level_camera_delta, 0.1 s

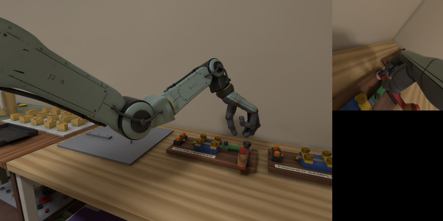R 281 262 715, 0 100 0, 100 0 -7, 21, tips 20 38 147, 30 78 149, 8 79 149, -13 49 78. Base. Camera 362, 0 24 97, 100 0 0

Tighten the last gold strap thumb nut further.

R476501497501474501512t500492502i501504501m500504501r500500502 B500500500
